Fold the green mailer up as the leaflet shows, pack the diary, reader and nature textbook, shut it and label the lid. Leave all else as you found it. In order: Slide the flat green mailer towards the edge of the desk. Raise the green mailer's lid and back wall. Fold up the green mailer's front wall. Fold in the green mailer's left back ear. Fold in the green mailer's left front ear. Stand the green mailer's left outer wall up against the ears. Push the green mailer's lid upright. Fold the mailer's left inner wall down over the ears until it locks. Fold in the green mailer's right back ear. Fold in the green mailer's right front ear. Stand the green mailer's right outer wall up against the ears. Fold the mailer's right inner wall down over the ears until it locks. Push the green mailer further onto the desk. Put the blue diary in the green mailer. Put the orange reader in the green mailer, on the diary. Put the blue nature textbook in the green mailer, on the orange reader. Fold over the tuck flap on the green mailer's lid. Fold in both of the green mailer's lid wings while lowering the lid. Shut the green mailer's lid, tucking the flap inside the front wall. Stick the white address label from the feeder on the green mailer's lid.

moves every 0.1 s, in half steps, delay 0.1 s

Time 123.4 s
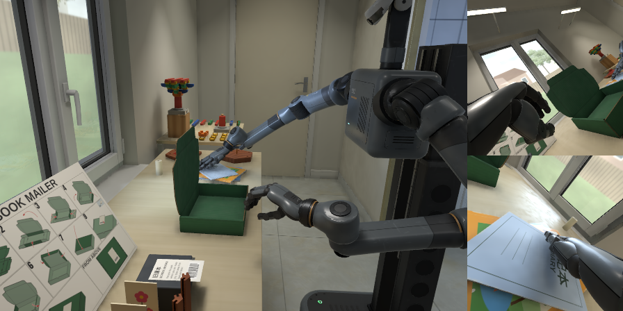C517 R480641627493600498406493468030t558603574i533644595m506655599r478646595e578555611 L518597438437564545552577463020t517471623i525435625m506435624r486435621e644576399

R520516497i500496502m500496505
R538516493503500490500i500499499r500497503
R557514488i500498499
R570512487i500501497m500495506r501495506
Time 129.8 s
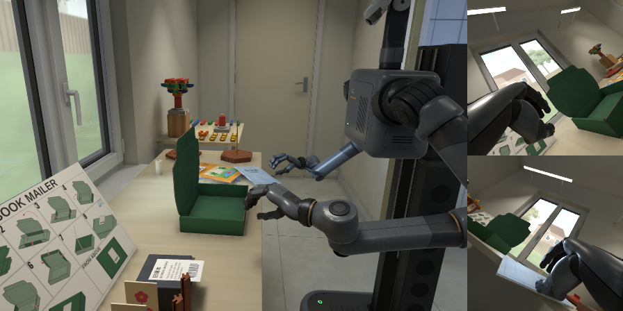C517 R554633614415544471458410487024t517527624i525567625m506568625r486568621e655578594 L517597438438564544552577463020t517471623i525435625m506435624r486435621e644576399

R517512498489498532500t500499500
R514520498491498528500
R511530498492500524500
R507538498495500514500
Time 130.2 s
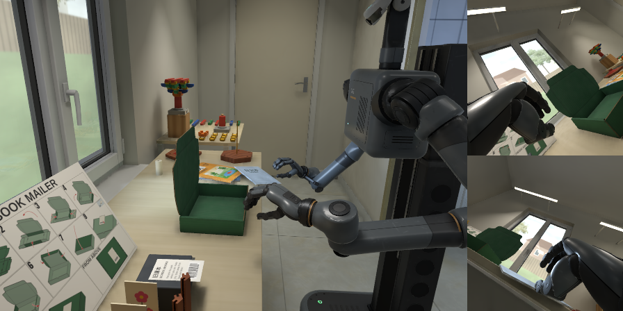C517 R557635614408524468477403493026t517526624i525568624m506568625r486568621e647584591 L517597438438564544552577463020t517471623i525435625m506435624r486435621e644576399

R501538498
R500524500500500500500
hold
hold
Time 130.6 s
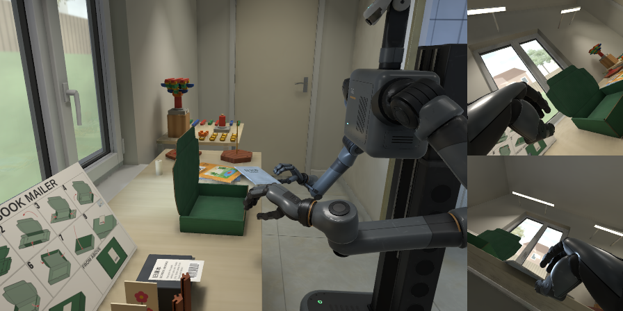C517 R557642614407519468482402495026t517526624i525568624m506568625r486568621e636590590 L517597438438564544552577463020t517471623i525435625m506435624r486435621e644576399

hold
R490500497
R478500493
R468500489
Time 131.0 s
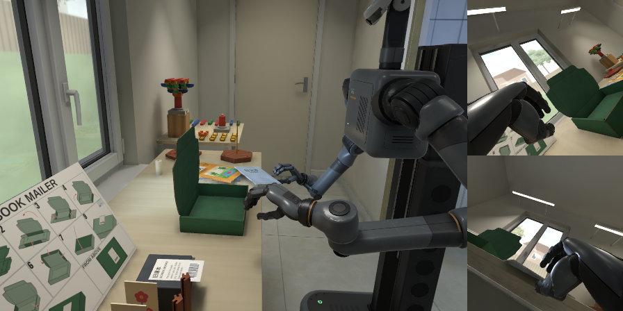C517 R556642613407520468481402494026t517526624i525568624m506568625r486568621e636590590 L517597438438564544552577463020t517471623i525435625m506435624r486435621e644576399

R464500488
R462498487
R467494487
R472494491
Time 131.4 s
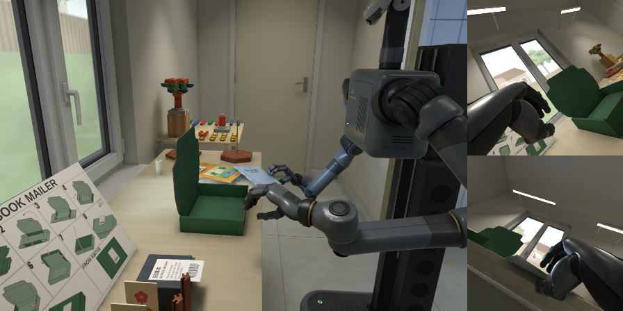C517 R548641610408520467481402494026t517526624i525568624m506568625r486568621e634591589 L517597438438564544552577463020t517471623i525435625m506435624r486435621e644576399

R479496494
R490498497
hold
hold
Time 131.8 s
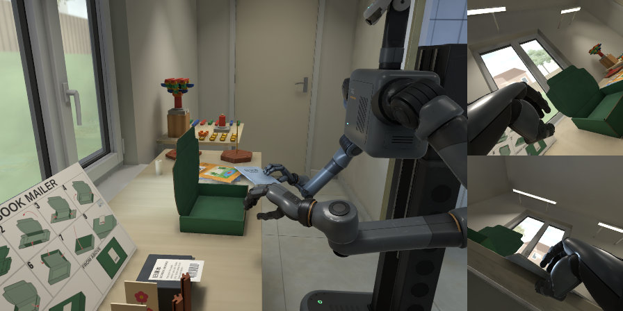C517 R544640609407520468481402494026t517526624i525568624m506568625r486568621e633591589 L517597438438564544552577463020t517471623i525435625m506435624r486435621e644576399

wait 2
Rt500505500i500496500m500494499r500495500
hold
Rt500505500i500496500m500494500r501494500
Rt500505500i500496500m500495500r501494500
Rt500504500i500496500m500496500r501494500
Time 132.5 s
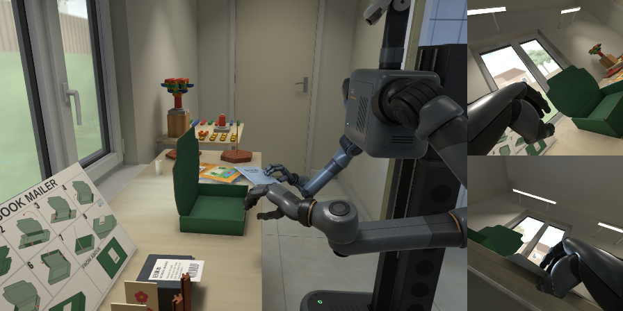C517 R545640609407520468481402494016t517531624i525564624m506561625r486563621e633591589 L517597438438564544552577463020t517471623i525435625m506435624r486435621e644576399

Rt500504500i500496500m500495500r501494500
Rt500504500i500496500m500499500r500497500
Rt500505500i500496500m500501500r500500499
Rt500499500i500495500
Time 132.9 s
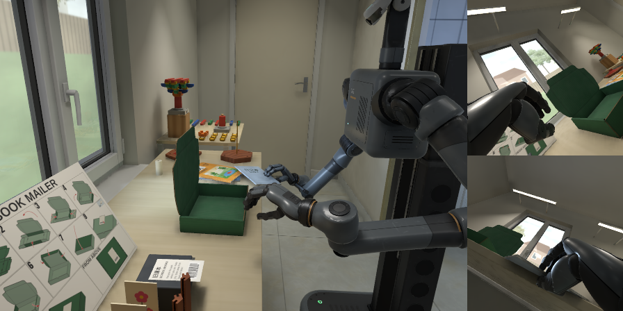C517 R545640609407520468481402494007t517535624i525559625m506558625r486558622e633591589 L517597438438564544552577463020t517471623i525435625m506435624r486435621e644576399

Ri500495500
Rt500502500i500499500m500499500
Rt502517495i499493497m500495498r500498499
Rt504531487i499486493m500491496r500497499
